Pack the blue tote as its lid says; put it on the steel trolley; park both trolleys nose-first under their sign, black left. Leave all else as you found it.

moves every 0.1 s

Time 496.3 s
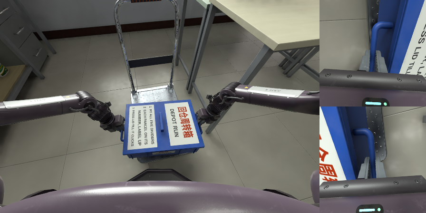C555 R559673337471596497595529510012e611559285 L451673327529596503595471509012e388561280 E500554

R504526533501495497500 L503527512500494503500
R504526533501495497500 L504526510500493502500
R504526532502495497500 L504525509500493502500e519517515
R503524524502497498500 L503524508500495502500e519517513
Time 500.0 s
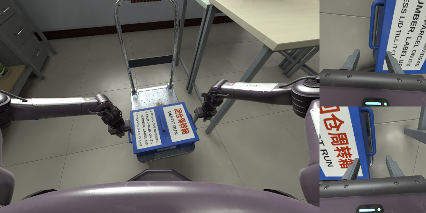C555 R564678345489599498598511519060e600561295 L455678323510599502597489520060e397565289 E500554

hold
hold
hold
L501499500
L502499500
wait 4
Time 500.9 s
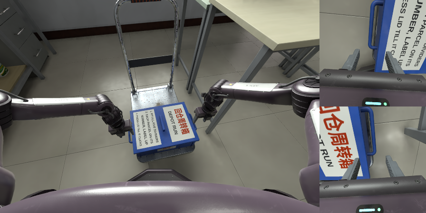C555 R564678345489599498598511519060e599561295 L455678323510599502597489520060e397565289 E500554

R500497500 L500497500
R500493500e498495501 L500493500e501495500
R500489500e497491501 L500490500e501490501
R500487499e497489502 L499488499e501487501
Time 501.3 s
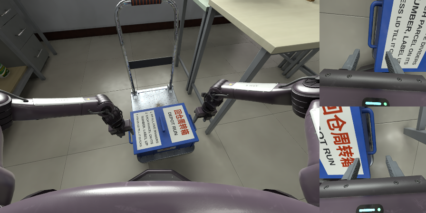C555 R564678345489599498598511519060e599561295 L455679323510599502597489520060e397566289 E500554

R500485499e498487501 L500485499e501485501
R500481500e498483501 L500481500e501482501
R500478499e498481501 L500478500e501480501
R500476499e498479501 L500476499e500478500
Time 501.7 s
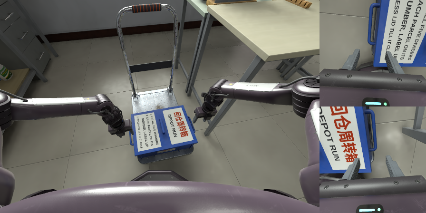C555 R564678345489599498598511519060e600562295 L455678323510599502597489520060e397566289 E500554

R500473499e499477501 L500473499e500477500
R500474499e499477501 L500474500e500477500
R500476500e498479501 L500476500e501478501
R500477500e498479501 L500477499e501478501
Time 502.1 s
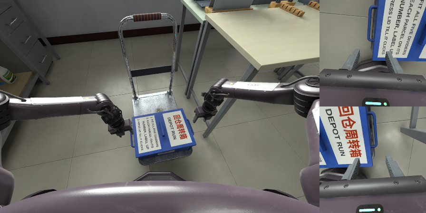C555 R564677345489599498598511519060e600561295 L455677323510599502597489520060e397566289 E500554

R500478500e498480502 L500478499e501479501
R500480499e498482501 L500481499e501482501
R500480499e498482501 L500480499e501482501
R500480500e498482501 L500480500e501481501
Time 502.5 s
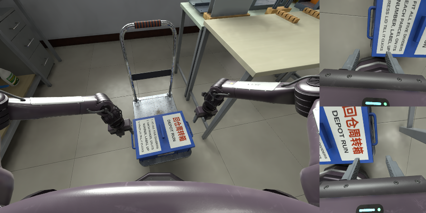C555 R564676345490599498598511519060e600561295 L455676323510599502597489520060e397565288 E500554

R500481500e498483501 L500481500e501482501
R500482499e497485501 L500483500e502484501
R500480499e497482501 L500481499e502482501
R500478500e497480502 L500478499e501479501
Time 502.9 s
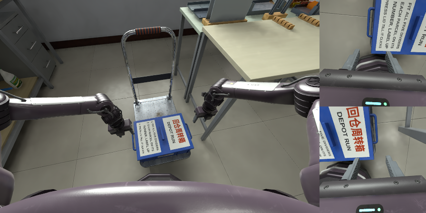C555 R564677345489599498598511519060e600561295 L455677323510599502597489520060e397566288 E500554

R500479499e497481502 L500478499e501480501
R500478499e498481501 L500478499e501480501
R500478499e498480501 L500479500e502479501
R500478499e497480502 L500478500e502479501
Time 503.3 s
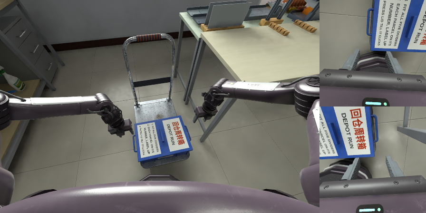C555 R564677345490599498598511519060e600561295 L455677323510599502597489520060e397566288 E500554

R500477499e497479502 L500477499e501478501
R500476500e498479501 L500476499e501478501
R500478499e498480501 L500478499e501479501
R500478499e498480501 L500479499e501479501
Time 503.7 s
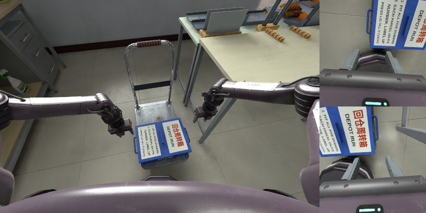C555 R564677345490599498598511519060e600561295 L455677323510599502597489520060e397565288 E500554

R500479500e497481502 L500479499e502480501
R500478500e497481502 L500479500e502480501
R500476499e498479501 L500477500e501478501
R500476499e498479501 L500476499e501478501
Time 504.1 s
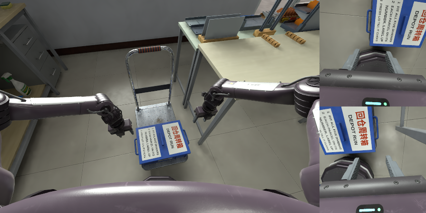C555 R564676345489599498598511519060e600561294 L455677323510599502597489520060e397566288 E500554

R500478499e497479502 L500477499e501478501
R501480499e497481502 L500479499e502480502
R500480499e498482501 L500480499e502481501
R500478499e498481501 L500479499e501480501
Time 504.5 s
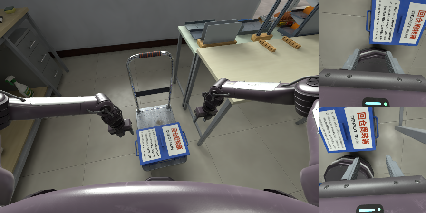C555 R564677345489599498598511519060e600561294 L455677323510599502597489520060e397565288 E500554

R500478499e497480502 L500478500e501480501
R500479499e497481502 L500479499e501480501
R500479499e497482502 L500480499e502480501
R500478499e497481502 L500479500e502480502
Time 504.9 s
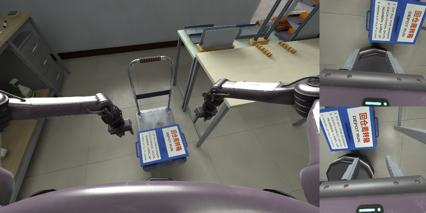C555 R564677345490599498598511519060e600561294 L455677323510599502597489520060e397565288 E500554

R500479499e497481502 L500479499e502480501
R500480499e497481502 L500479499e502480501
R500481499e496482502 L500481499e502480502
R500484499e495484503 L500484499e503482502
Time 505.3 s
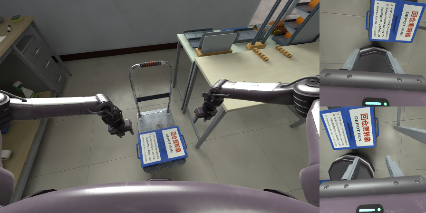C555 R564678345489599498598511519060e600561295 L455678323510599502597489520060e397566288 E500554

R500487499e496488502 L500487499e503487502
R500490499e497493502 L500491500e501491501
R500493499e498496501 L500494500e501495501
hold
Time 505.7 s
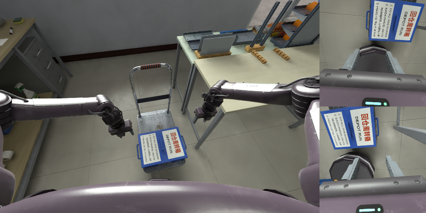C555 R564678345489599498598511519060e600561295 L455679323510599502597489520060e397565288 E500554

hold
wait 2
L500498499
L503499499501500499500
L509500498501501497500
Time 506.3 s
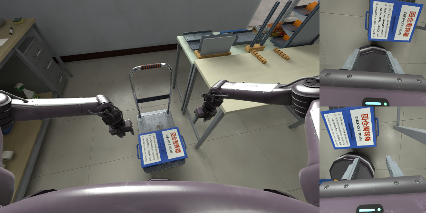C555 R564678345489599498598511519060e600561295 L456679323512599503597488520060e397565288 E500554

L517501497502502495500
L525502497503502493500e501511498
L531502496503502491500e500517495
L536500496504502489500e500518494
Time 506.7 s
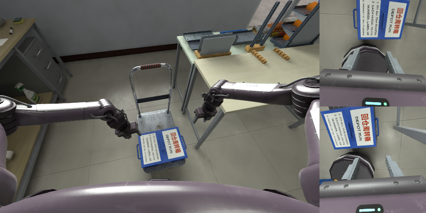C555 R564678345489599498598511519060e600561295 L468680322523597506596476516060e397570287 E500554

L541498496505502487500e499517493
L544495497506501485500e500519492
L546491498508500484500e499521489
L546487500509498484500e499524486
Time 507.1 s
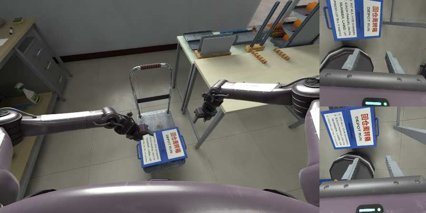C555 R564678345489599498598511519060e600561295 L488677321545588515588454511060e397578283 E500554

L544483503509497483500e499525484
L540479506510495483500e499524482
L533475510511492484500e498524479
L525472513511490484500e498524476
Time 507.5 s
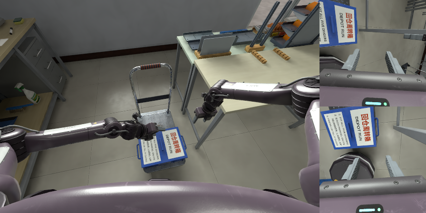C555 R564678345489599498598511519060e599561295 L504668325562571533573432510060e396589275 E500554

L517470516511488485500e498523474
L509468519512486487500e500522473
L503467520511484489500e502522473
L498465519509482491500e505523472
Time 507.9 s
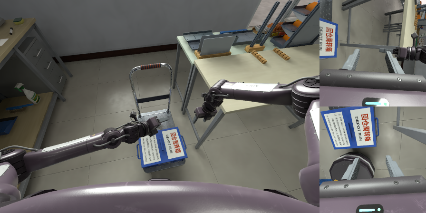C555 R564678345489599498598511519060e600561295 L508654333564552557556418513060e395599263 E500554

L495464518507482492500e509524472
L492463516505481493500e513525471
L488464514502480493500e518526470
L482467512499480494500e522526469
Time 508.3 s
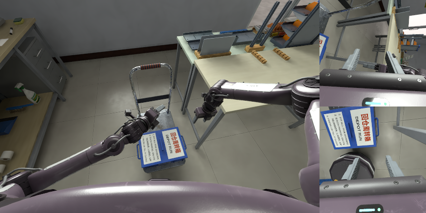C555 R564678345489599498598511519060e599561295 L503638341549543576542412523060e400609250 E500554

L474471509496479495500e524524467
L466478505494479495500e525521466
L460485501492480495500e525517466
L456493497490481497500e525514467
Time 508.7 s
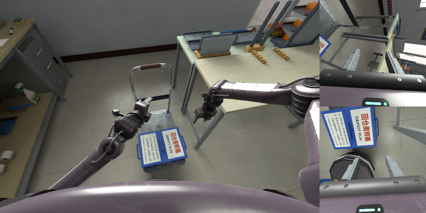C555 R564678345489599498598511519060e599561295 L487630343527549583525414544060e410618234 E500554

L454499493490482498500e524510469
L455503488490484498500e521507471
L457505485490486498500e519505474
L461507484490488498500e517503478
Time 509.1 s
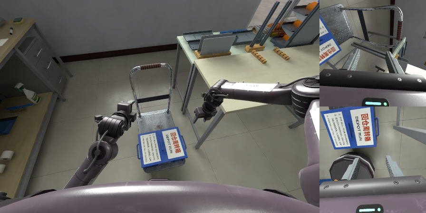C555 R564678345489599498598511519060e599561295 L467631337510562578510422561060e419621220 E500554

L467507484491489499500e514501482
L473506485493491499500e511499487
L480505488495494499500e508499490
L486504491496496500500e505500495
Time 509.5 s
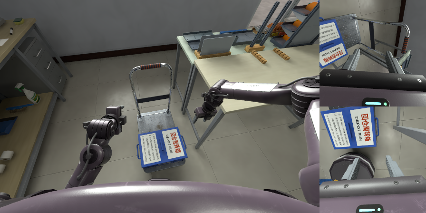C555 R564678345489599498598511519060e599561295 L457634332502570572502428570060e425621212 E500554

L492502495498497500500e503500500
L497500498e501501502
Le500501503
hold
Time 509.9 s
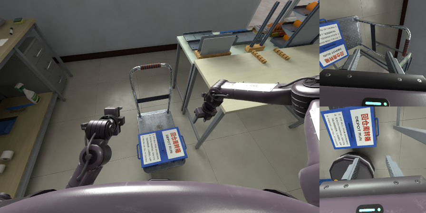C555 R564678345489599498598511519060e599561295 L455635331500571571500429571060e425621211 E500554

hold
R499499499
R497500498
R492501496500500501500
R485503494500500503500
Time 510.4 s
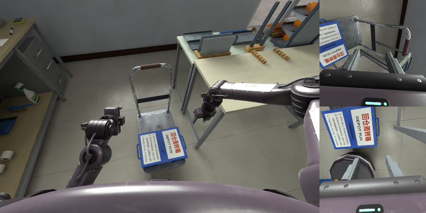C555 R563679345489599498598511519060e599561295 L455635331500570571500429570060e425621211 E500554

R478504493501500505500e500511499
R472505491501501506500e501514497
R466505489501502508500e502516495
R460503488501502509500e501518495
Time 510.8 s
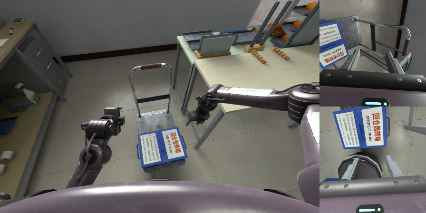C555 R550681341479598500596520517060e600567294 L455635331501570571500429570060e425621211 E500554

R456501487501503510500e501519494
R452499486501504512500e502521492
R450495487502505513500e503522490
R450490490502507513500e502525488
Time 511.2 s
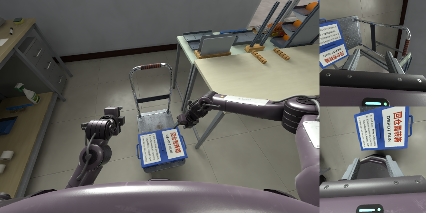C555 R530681336463593503592536513060e601575290 L455635331501570571500429570060e425621211 E500554

R452484493503508514500e504525485
R456480495503510515500e505524483
R461475499503512515500e505524481
R467470504503514514500e505524478
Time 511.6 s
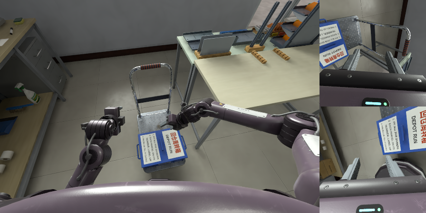C555 R510672334445582514583555501060e603586282 L455635331501570571500429570060e425621211 E500554

R476467508503516514500e506523476
R485465512503517513500e507522474
R493463516504518513500e506521473
R496461518506518512500e504521471
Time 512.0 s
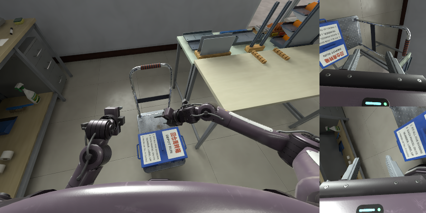C555 R502657340436569533568571484060e606596271 L455635331501570571500429570060e426621211 E500554

R494460516508518512500e498523471
R489459513510517511500e491527471
R490459510511517509500e485529470
R497462509510519508500e482529468
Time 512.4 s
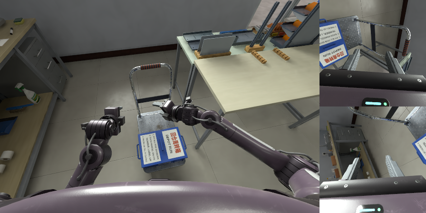C555 R499639346438552559551584479060e603607258 L455635331501570571500429570060e425621211 E500554

R509467507506521507500e480526466
R522474505502522505500e480523465
R533481502499523504500e481520464
R540489498496523503500e481516463
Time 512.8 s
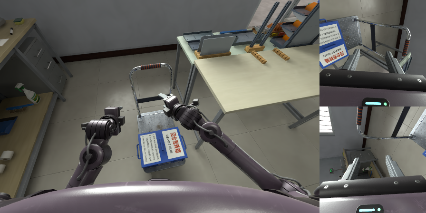C555 R508627349458545578535588468060e595617243 L455635331501570571500429570060e426621212 E500554

R544496494494521502500e482512464
R546502489492520502500e483509466
R546506485491519502500e484506468 L500500499
R542508482490517501500e486503471
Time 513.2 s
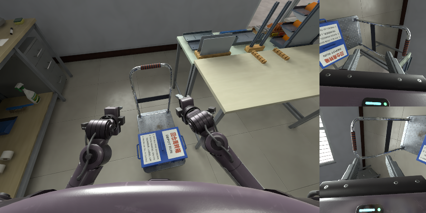C555 R529628344481554582519584449060e587621227 L455635332501570571500429570060e426621212 E500554

R538510480490515501500e487501475
R534510480491513501500e489500478
R529509481492510501500e492500482
R523508483493508501500e494499486
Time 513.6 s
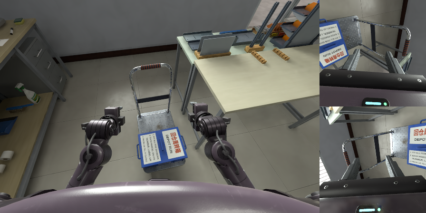C555 R544632336496565575506576435060e582621215 L455635332501570571500429570060e426621212 E500554

R517507485494507501500e495499490
R512504489496505500500e497499494
R507502494497502500500e500499497
R503500498e501500500
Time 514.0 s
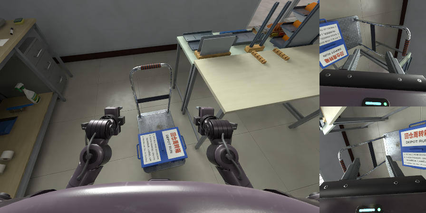C555 R550635331500571571500571429060e580621212 L455635332501570571500429570060e426621212 E500554

R501500499e501500501
Re501500501
hold
Re499501501
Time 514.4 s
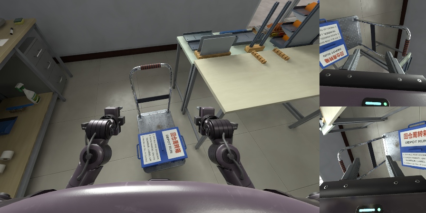C555 R550635331500571570500570429060e580621212 L455635332501570571500429570060e426621212 E500554

Re492502499
Re484504497
Re482504497
Re489502499
